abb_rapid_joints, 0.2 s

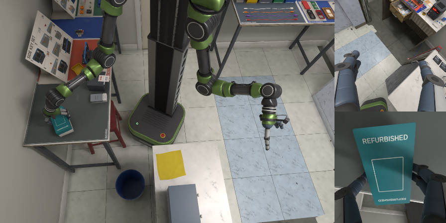R joints 18 15 74 -13 -55 -157, 577 -396 56, -5 4 -100, -81 59 7, 85, tips 0 -53 145, 12 49 146, -12 49 146. L joints 82 12 118 46 -91 89, 252 739 346, 20 61 -77, 97 -23 7, 126, tips 0 75 145, 12 -74 147, -12 -74 147. Torso joints 779. Base. Camera 856 377 1332, -44 -15 -89, -43 90 6
T_ROB_R: MoveAbsJ [17.6,14.6,74.4,-13.2,-54.9,-157.1], vmax, fine, tool0;
T_ROB_R: g_MoveTo 84.6;
T_ROB_R: Set_thumb [0.0,-53.0,145.1];
T_ROB_R: Set_index [11.5,48.8,146.4];
T_ROB_R: Set_middle [-11.5,48.7,146.2];
T_ROB_L: MoveAbsJ [81.9,11.9,118.1,46.4,-91.1,89.4], vmax, fine, tool0;
T_ROB_L: g_MoveTo 126.1;
T_ROB_L: Set_thumb [0.0,75.2,145.4];
T_ROB_L: Set_index [11.5,-74.1,146.5];
T_ROB_L: Set_middle [-11.5,-74.1,146.5];
Set_torso [778.7];
Set_base [0.0,0.0,0.0];

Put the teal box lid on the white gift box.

T_ROB_R: MoveAbsJ [17.2,12.8,76.0,-14.7,-52.5,-155.7], vmax, fine, tool0;
T_ROB_R: g_MoveTo 70.1;
T_ROB_R: Set_thumb [0.0,-45.1,145.4];
T_ROB_R: Set_index [11.5,41.9,146.5];
T_ROB_R: Set_middle [-11.5,41.7,146.3];
T_ROB_L: MoveAbsJ [81.8,11.9,118.1,46.3,-91.1,89.4], vmax, fine, tool0;
